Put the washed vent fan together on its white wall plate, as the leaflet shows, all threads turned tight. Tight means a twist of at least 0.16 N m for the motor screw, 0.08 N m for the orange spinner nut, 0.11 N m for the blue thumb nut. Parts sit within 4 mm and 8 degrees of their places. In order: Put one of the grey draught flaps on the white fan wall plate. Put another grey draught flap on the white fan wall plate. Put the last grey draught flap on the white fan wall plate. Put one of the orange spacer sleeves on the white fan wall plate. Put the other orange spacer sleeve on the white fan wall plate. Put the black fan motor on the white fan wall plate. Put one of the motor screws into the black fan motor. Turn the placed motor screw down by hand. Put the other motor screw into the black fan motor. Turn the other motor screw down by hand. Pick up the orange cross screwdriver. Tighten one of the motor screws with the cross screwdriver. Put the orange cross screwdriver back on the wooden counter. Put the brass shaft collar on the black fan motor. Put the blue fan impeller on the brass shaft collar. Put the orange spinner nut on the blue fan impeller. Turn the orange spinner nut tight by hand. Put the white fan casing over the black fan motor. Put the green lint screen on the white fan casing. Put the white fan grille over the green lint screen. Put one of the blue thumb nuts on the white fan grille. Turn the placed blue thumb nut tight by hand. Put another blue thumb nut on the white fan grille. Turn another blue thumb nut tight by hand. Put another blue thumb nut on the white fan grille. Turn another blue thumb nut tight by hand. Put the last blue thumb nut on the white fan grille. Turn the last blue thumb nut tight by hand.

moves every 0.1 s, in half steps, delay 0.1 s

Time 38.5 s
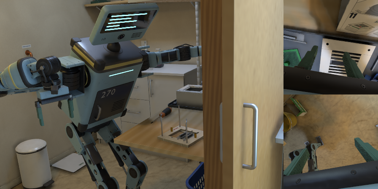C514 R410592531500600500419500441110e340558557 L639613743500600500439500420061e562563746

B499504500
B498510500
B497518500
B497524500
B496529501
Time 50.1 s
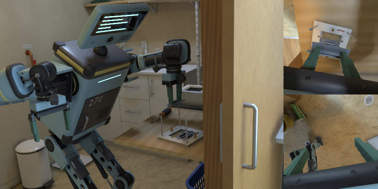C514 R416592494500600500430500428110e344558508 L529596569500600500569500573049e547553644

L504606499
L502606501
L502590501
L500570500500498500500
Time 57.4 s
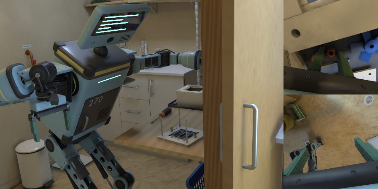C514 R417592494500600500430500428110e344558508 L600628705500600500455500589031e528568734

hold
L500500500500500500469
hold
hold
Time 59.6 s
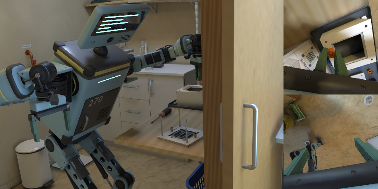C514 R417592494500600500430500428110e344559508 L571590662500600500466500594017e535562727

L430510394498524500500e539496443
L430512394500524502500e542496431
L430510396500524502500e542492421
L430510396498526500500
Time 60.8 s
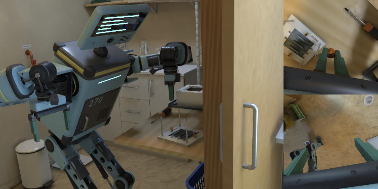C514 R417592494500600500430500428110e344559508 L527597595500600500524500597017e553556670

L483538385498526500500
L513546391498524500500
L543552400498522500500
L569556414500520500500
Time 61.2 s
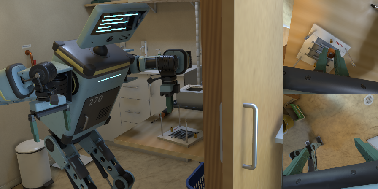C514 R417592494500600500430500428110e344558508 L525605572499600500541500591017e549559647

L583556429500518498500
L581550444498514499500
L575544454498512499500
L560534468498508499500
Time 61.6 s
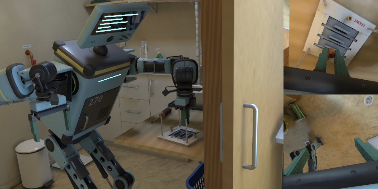C514 R417592494500600500430500428110e344558508 L542617556499600500553500585017e543566633

L542522479500504498500
L524512490500502498500
L510504498
hold
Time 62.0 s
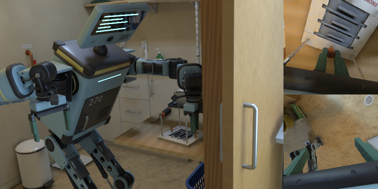C514 R417592494500600500430500428110e344558508 L547620553500600500555500584017e541567630

hold
hold
hold
L500504500
L502508500
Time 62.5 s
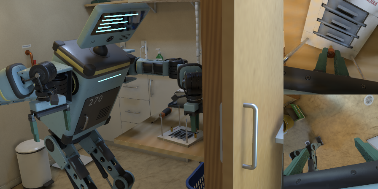C514 R417592494500600500430500428110e344558508 L548620553500600500555500584017e541567630

L502510500
L500510500
L500510500
L500510500
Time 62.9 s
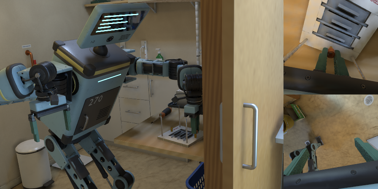C514 R417592494500600500430500428110e344558508 L548622553500600500555500584017e541568630

hold
hold
hold
L500508500
L500518500
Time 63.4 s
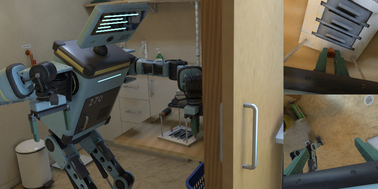C514 R417592494500600500430500428110e344558508 L548623553500600500555500584017e541569630

L500522500
L500516500
L500508500
hold
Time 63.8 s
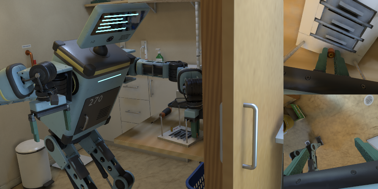C514 R417592494500600500430500428110e344558508 L548627553500600500555500584017e540571630

L500502500
hold
L500502500500500500510
hold
hold
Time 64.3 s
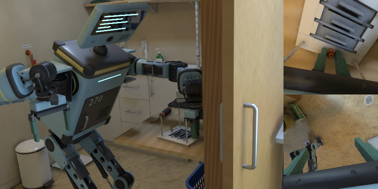C514 R417592494500600500430500428110e344558508 L548627553500600500555500584027e540571630

hold
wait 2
L500482500
L498462500
L484436510
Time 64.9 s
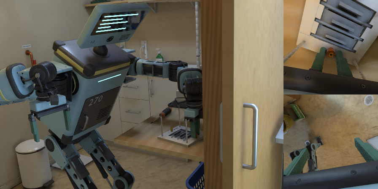C514 R417592494500600500430500428110e344558508 L548623553500600500555500584027e541569630

L467424523500500500504
L440434538
L413456555
L404478570500498502500
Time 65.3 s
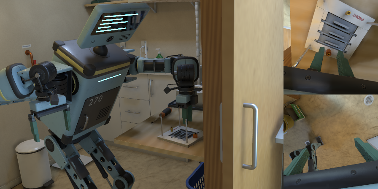C514 R417592494500600500430500428110e344558508 L538611559500600499555500584031e544563635

L411488581500494502500e524490554
L432494596502488501500
L456494610502482501500
L487492617500480502500
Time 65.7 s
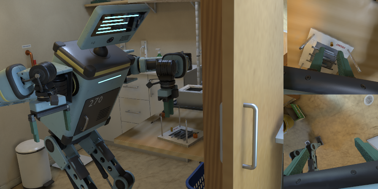C514 R416592494500600500430500428110e344559508 L521608581501600499548500588031e550561652

L510496621500478502500
L529496623502474501500
L540496618502472501500
L546496614502472501500
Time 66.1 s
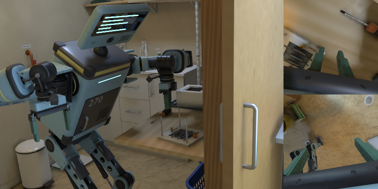C514 R417592494500600500430500428110e344559508 L526607606501600499531501595031e553562678

L548496616502470501500e480498633
L548494616500468502500e467496636
L548494614500468502500
L550496613502468500500
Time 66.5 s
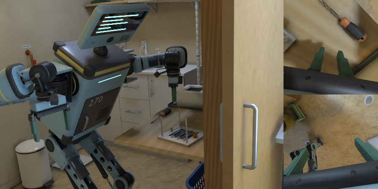C514 R417592494500600500430500428110e344559508 L535606627500600499511501599031e549562700

L550496613502466500500
L550494613502466500500
L547494612502466500500
L550496613500466500500
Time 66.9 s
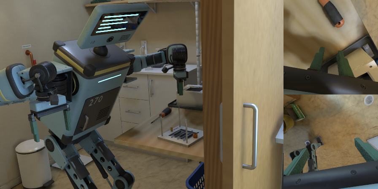C514 R417592494500600500430500428110e344558508 L547605655500600500483500599031e532563730

L550496613500468500500
L550494613502468500500
L550494613502468500500e436504549
L549496611502468500500e446508541
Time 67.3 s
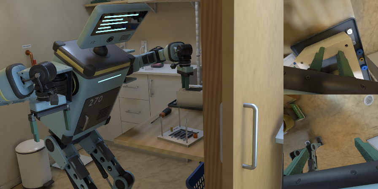C514 R417592494500600500430500428110e344559508 L558604679500600499460500592031e517564743

L548496614502470500500e450508531
L550498613500472500500
L550502613500472500500
L549506611502474500500
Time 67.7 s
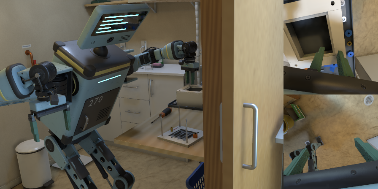C514 R417592494500600500430500428110e344559508 L567603700499600499443500582031e509565748

L550512613502476500500
L549520609501480498500e495502503
L548528605501482498500e502504500
L543542596502488500500e506506499
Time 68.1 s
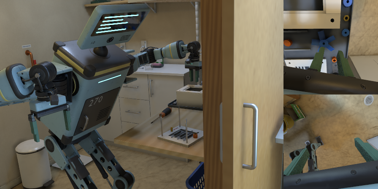C514 R417592494500600500430500428110e344559508 L578607727500600499429500571031e505565750

L536556584502494500500
L526560553
L513556528
L506534509501500498500
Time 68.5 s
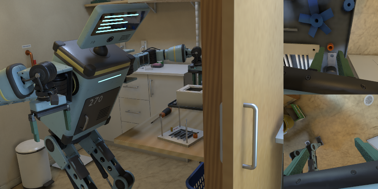C514 R417592494500600500430500428110e344558508 L583618740499600499427500568031e507565749

hold
L501502498
hold
hold
hold
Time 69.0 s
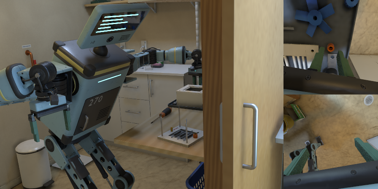C514 R417592494500600500430500428110e344558508 L584621740500600500427500568031e507565749

L500516500
L500532500
L500538500
L500532500
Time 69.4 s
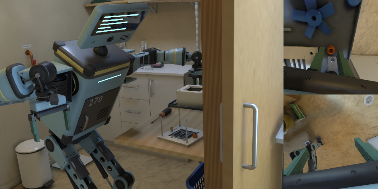C514 R417592494500600500430500428110e344558508 L584626740500600500427500568031e507565749

L500518502
hold
hold
L500500498500500500469
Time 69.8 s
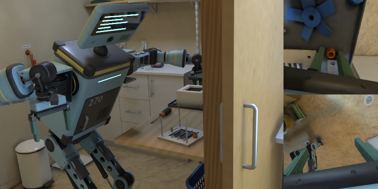C514 R417592494500600500430500428110e344558508 L584628740500600500427500568031e507565749

hold
L500500500
hold
hold
hold
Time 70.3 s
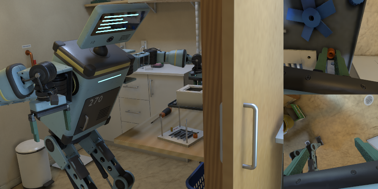C514 R417592494500600500430500428110e344558508 L584628740500600500427500568017e507565749

L500492500
L500480498
L497450486
L491424471500502500500e495502503
L482416445500510500500e495506503
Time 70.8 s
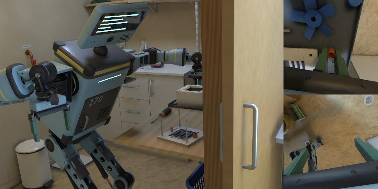C514 R417592494500600500430500428110e344558508 L584621738500600500427500568017e506565749

L473422420500516502500
L468436407500522502500
L463450396499528502500
L462460390499532502500
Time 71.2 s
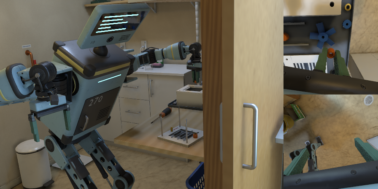C514 R417592494500600500430500428110e344558508 L577605722501600501436500577017e507565749

L461468388499534502500
L461474388498536500500
L461478386498540500500
L459482387499542502500
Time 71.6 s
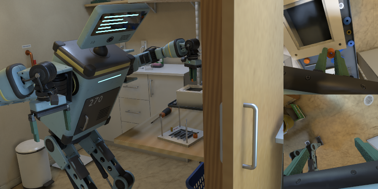C514 R417592494500600500430500428110e344558508 L570599701501600500455500589017e511564747

L458484385499542502500
L458486385499544502500
L460486384500544500500
L461486386500544500500
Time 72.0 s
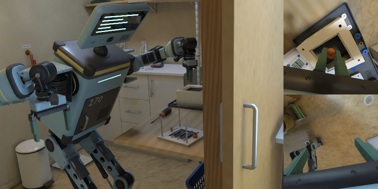C514 R417592494500600500430500428110e344558508 L560595674500600500489500599017e526563736

Re500502500 L461486386498544500500e567486429
L461486388499544502500e567484423
L459486389498544500500e564484411
L459488387500544500500e562484402
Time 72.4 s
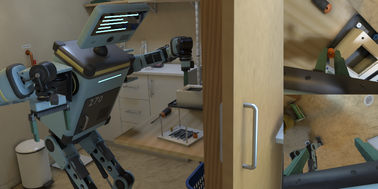C514 R417592494500600500430500428110e344559508 L552592649500600500522500598017e540560719

L461486386500544500500e556482395
L461488386498542500500e548484389
L458492385498540500500e535480388
Re499494502 L459496387498538500500e525466388
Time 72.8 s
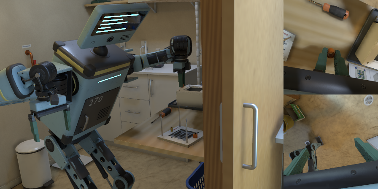C514 R417592494500600500430500428110e344559508 L543589625500600500551500586017e550556696

L461502386498534500500e515468389
L461510388500532500500
L462518390498530500500
L463534394498526500500
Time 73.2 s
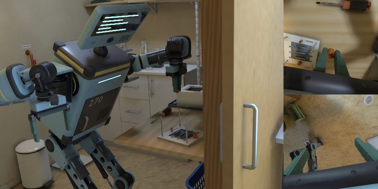C514 R417592494500600500430500428110e344559508 L535590604500600501570499572017e552552677

L464550400498520500500
L469570413498512500500
L475586428
L484588453e490536453
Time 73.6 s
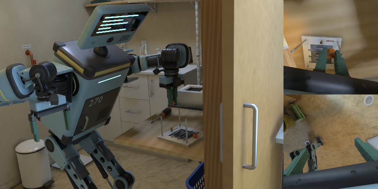C514 R417592494500600500430500428110e344559508 L526602580499600500580500560017e550559652

L491582473500500498500
L497568488
L499548496
L500524500
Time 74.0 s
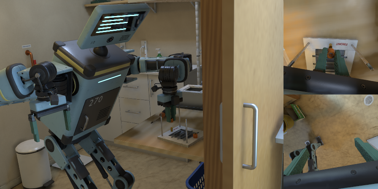C514 R417592494500600500430500428110e344558508 L524617575500600501580500560017e549564648

L500510500
hold
hold
L500502500
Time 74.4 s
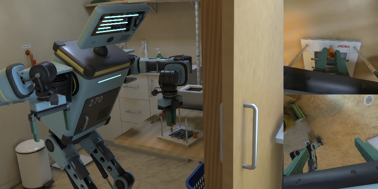C514 R417592494500600500430500428110e344558508 L524620575500600500580500560017e549566648

L502506500
L502510501
L500510502
L500508500
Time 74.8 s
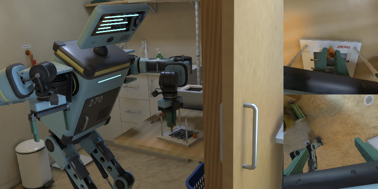C514 R417592494500600500430500428110e344558508 L524622575500600500580500560017e549567648

L500508500
L500506500
hold
hold
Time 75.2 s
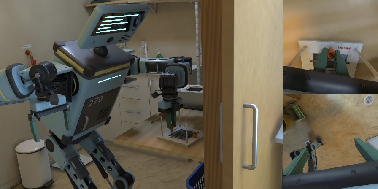C514 R417592494500600500430500428110e344558508 L524623575500600500580500560017e549567648

L500508500
L500518500
L500520500
L500516500
L500510500
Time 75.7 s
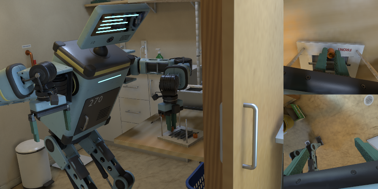C514 R417592494500600500430500428110e344558508 L524626575500600500580500560017e549569648

hold
hold
L500502500500500500510
hold
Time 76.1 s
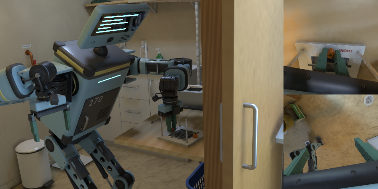C514 R417592494500600500430500428110e344558508 L524627575500600500580500560017e549569648

hold
hold
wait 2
L500482500
L500460500
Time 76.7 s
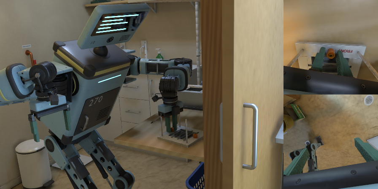C514 R417592494500600500430500428110e344558508 L524627575500600500580500560027e549569648

L502430501
L504408507
L509392518
L513388534500498500500
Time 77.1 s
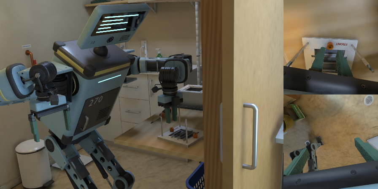C514 R417592494500600500430500428110e344558508 L525614575500600500580500560027e550563649

L519394551500488500500
L526404568500476502531e507448568
L532424587500466502500e507458583
L538440600500460500500e502456605
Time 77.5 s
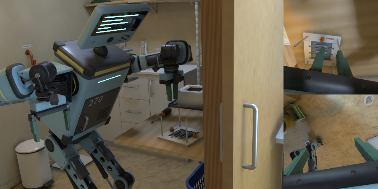C514 R417592494500600500430500428110e344558508 L530589588500600499572500569040e551549664

L542460607502456500500e496464614
L544476615502452501500e492486622
L544492617502450501500e487506619
L544502617500446500500
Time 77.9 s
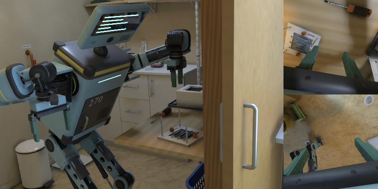C514 R417592494500600500430500428110e344558508 L537581608500600500550500587058e550545683

L544512615502444500500
L544516615502442500500
L544520615502440500500
L544520615502438500500
